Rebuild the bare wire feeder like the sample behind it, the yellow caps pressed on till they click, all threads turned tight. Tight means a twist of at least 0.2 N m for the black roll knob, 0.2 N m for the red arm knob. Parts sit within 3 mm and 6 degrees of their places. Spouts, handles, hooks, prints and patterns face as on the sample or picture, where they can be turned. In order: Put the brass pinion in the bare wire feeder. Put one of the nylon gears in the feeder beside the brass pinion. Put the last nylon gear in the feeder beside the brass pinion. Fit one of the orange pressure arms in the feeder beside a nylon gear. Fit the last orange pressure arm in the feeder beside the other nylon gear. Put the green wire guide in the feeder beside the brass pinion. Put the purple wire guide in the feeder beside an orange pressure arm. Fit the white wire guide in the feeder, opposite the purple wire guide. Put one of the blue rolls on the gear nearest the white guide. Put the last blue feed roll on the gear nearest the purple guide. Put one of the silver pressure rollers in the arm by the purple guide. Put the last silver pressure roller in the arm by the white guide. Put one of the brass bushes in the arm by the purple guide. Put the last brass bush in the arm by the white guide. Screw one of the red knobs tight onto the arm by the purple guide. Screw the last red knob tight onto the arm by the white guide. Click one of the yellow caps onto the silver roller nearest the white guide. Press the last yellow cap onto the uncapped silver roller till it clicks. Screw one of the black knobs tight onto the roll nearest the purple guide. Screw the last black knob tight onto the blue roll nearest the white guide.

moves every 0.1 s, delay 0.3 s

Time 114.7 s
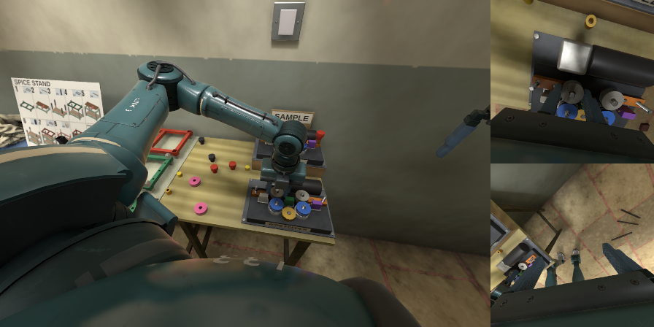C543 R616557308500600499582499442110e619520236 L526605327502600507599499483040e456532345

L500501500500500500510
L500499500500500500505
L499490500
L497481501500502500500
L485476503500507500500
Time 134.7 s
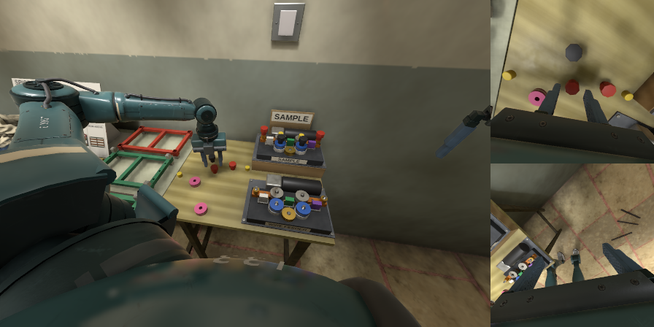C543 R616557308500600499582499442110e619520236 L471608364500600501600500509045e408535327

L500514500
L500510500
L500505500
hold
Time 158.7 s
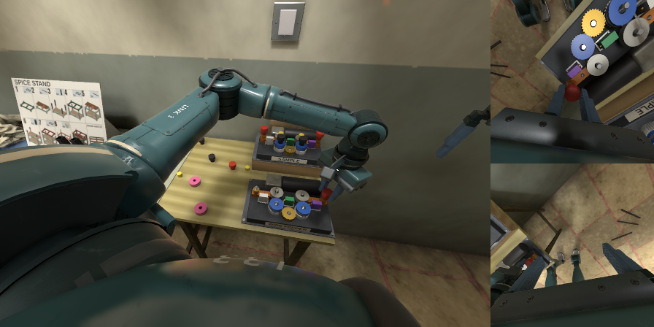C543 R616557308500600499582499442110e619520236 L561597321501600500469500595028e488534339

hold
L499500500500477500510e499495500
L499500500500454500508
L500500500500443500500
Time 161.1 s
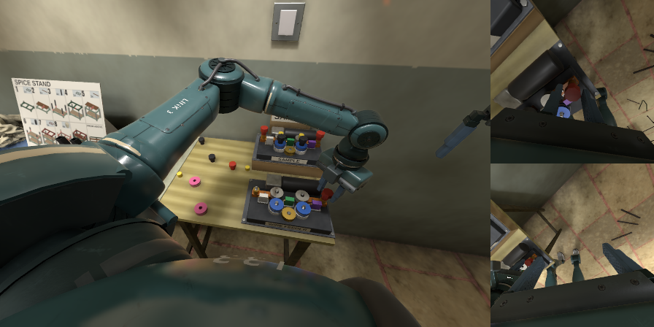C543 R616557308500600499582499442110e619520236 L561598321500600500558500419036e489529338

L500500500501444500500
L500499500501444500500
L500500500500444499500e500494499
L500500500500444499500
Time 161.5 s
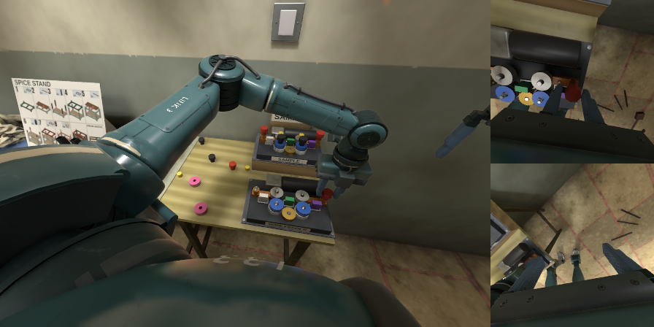C543 R616557308500600499582499442110e619520236 L561598321500600500599500487036e489527338

L500500500500451500486
L500500500500486500500
L500500500500526500500e500501500
L499500500500547500500
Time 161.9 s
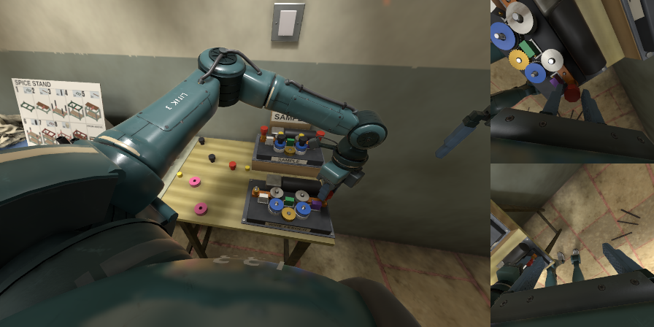C543 R616558308500600499582499442110e619520236 L561598321501600501578499562036e489525337

L499500500500550500500
L499500500500550500500e500504501
L499500500500551500500
L499500500500551500500
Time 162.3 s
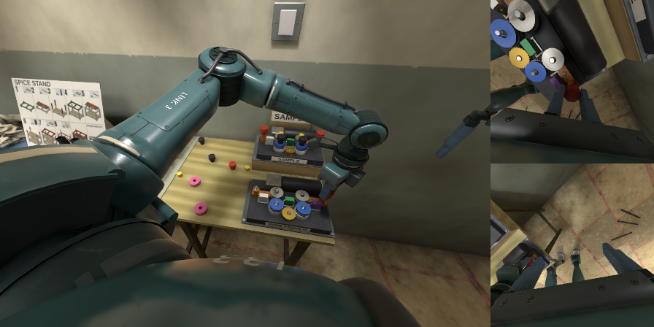C543 R616557308500600499582499442110e619520236 L561598321501600501587499549028e489525337

L499500500500550501500
L499500500500551501500e499504501
L499500500500547501500
L499500500500530501500
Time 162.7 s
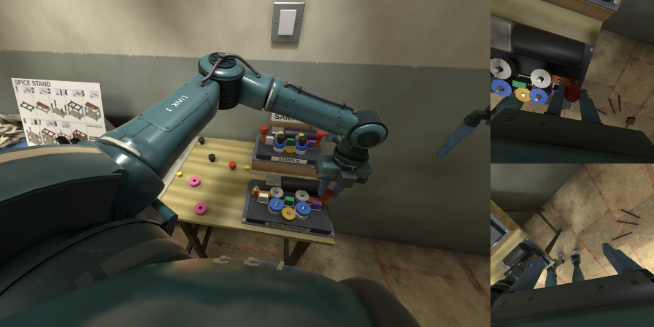C543 R616557308500600499582499442110e619520236 L561598321501600501598499478028e489527338

L499500500500512500500
hold
hold
L499500500500522501500e499499500
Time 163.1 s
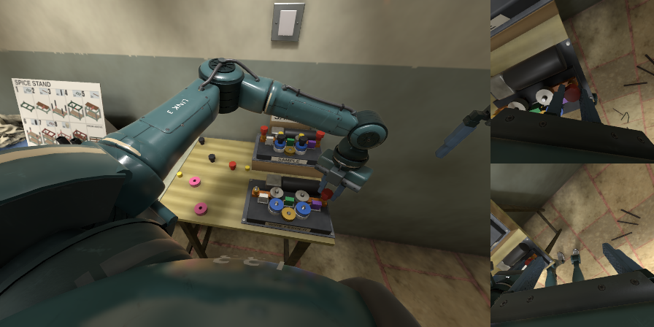C543 R616557308500600499582499442110e619520236 L561598321501600500567500426028e489529338

L499500500500546501500
L498500500500557501500e500501500
L498500500500553501500
L498500500500535501500
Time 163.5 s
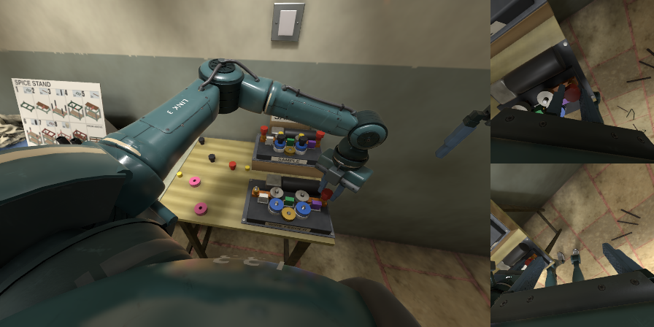C543 R616557308500600499582499442110e619520236 L561598321501600500557500418028e489529338

hold
hold
hold
L498500500501523500500
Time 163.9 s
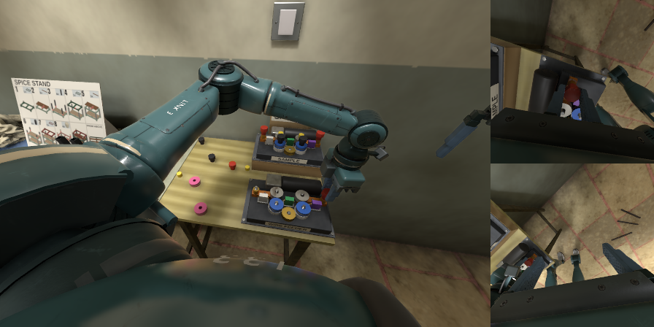C543 R616557308500600499582499442110e619520236 L561598321501600500490500400028e488530339

L498500500501546500500e501501500
L498500500501556501500
L498500500501554501500
L499500500501535501500
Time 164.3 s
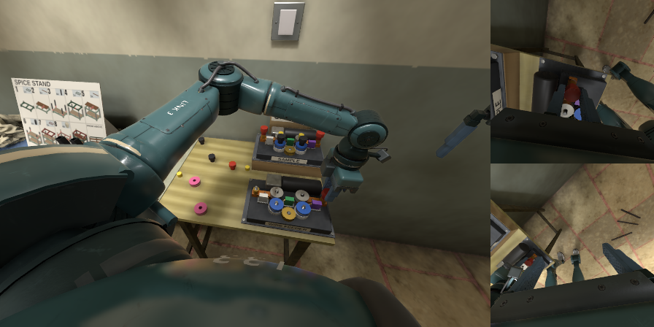C543 R616557308500600499582499442110e619520236 L561598321501600500476501403028e488531339

L499500501500514500500
hold
hold
L499500501501523500500e500498500
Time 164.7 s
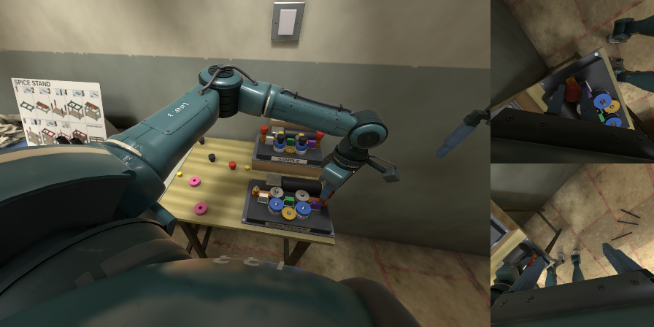C543 R616557308500600499582499442110e619520236 L561598321501600500420501440028e488532339

L499500500501546500500
L499500500501556500500
L499500501500553500500e500500500
L499500501500535500500
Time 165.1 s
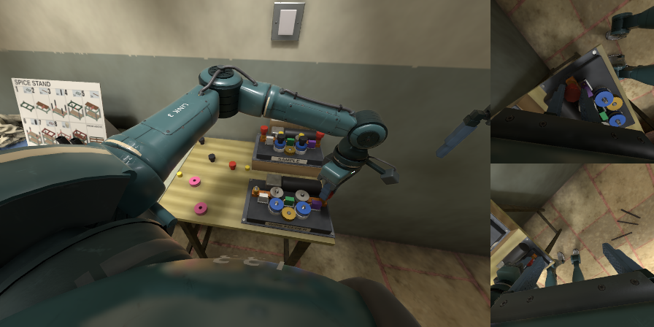C543 R616557308500600499582499442110e619520236 L561598321501600500412501452028e488532339

L499500501500514500500
hold
hold
L499500500500522500500
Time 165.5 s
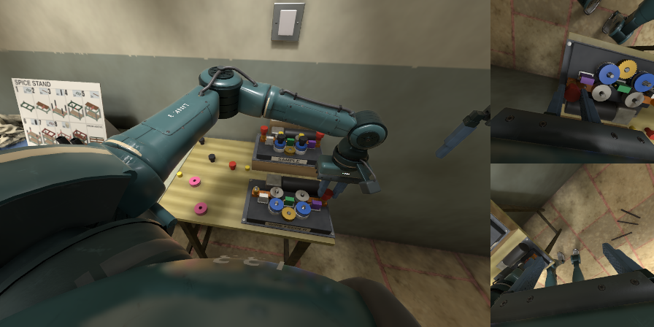C543 R616557308500600499582499442110e619520236 L561598321501600500402501519028e488533339

L499500500500546500500
L499500500500557500500e501503500
L499500500500553500500
L499500500500534500500
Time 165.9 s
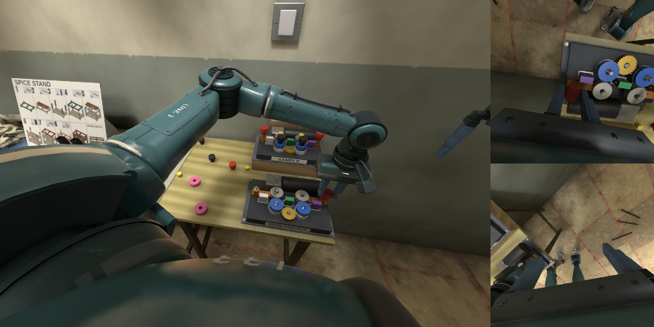C543 R616557308500600499582499442110e619520236 L561598321501600500405501532028e488533339

L499500500500514500500
hold
hold
L499500500500514500500
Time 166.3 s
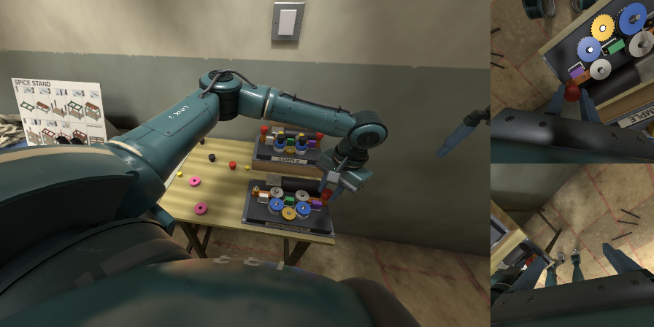C543 R616557308500600499582499442110e619520236 L561598321501600500448500585028e488534339

L499500500500529500500e500499500
L499500500500536500500
L499500500500534500500
L499500500500523500500
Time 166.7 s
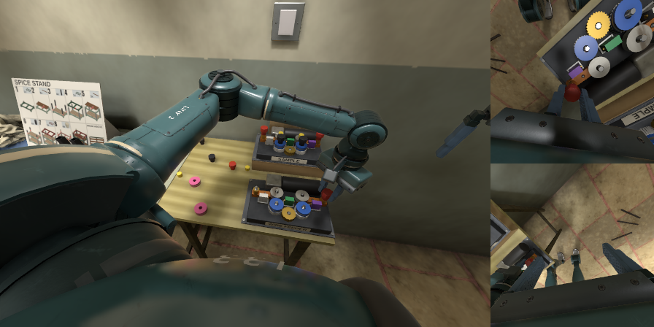C543 R616557308500600499582499442110e619520236 L561598321501600500457500590028e488535339

hold
hold
hold
L499500500500477500510e500498500
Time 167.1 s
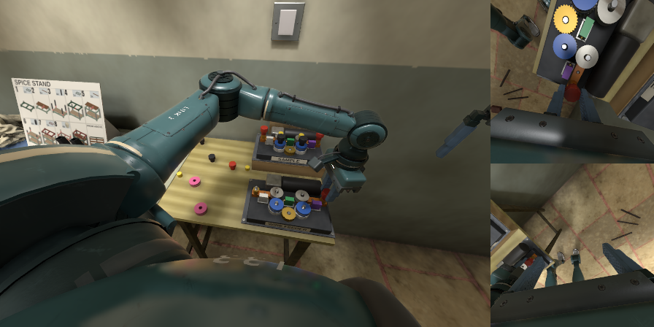C543 R616557308500600499582499442110e619520236 L561598321501600500500500600028e488535339

L499500500500455500508
L500500500500443500500e502495499
L501500500500443500500
L501500500500443500500
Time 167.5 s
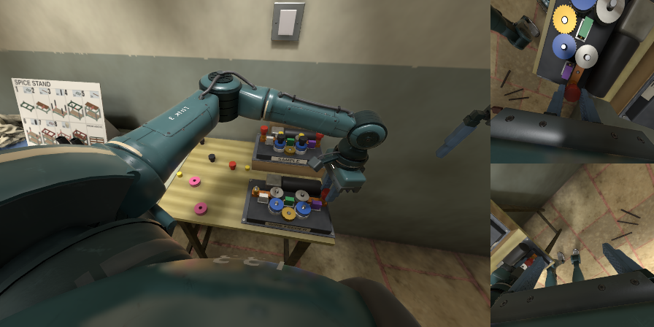C543 R616557308500600499582499442110e619520236 L561598321501600500491500600030e488535339

L500500500500444500500
L499500500500444500500e499495500
L500500500500444500500
L500500500501444500500
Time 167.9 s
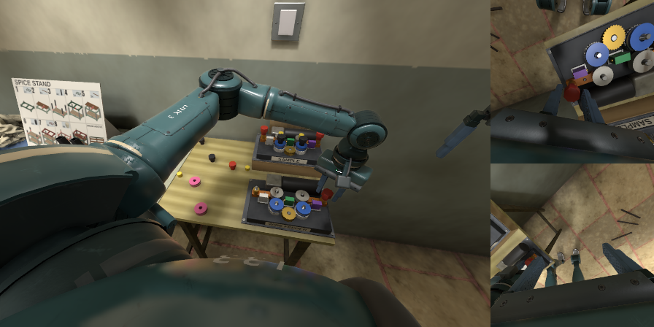C543 R616557308500600499582499442110e619520236 L561598321501600500421501561036e488534339

L500500500500443500500
L500500500500443500500e501495499
L500500500500443500500
L500500500500444500500
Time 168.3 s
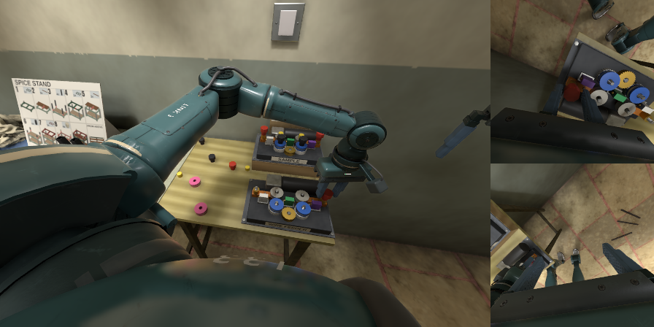C543 R616557308500600499582499442110e619520236 L561598321501600501401501486036e488533339

L500500500500444500500e501496499
L500500500500444500500
L501499500500444500500
L500500500500444500500e502497499
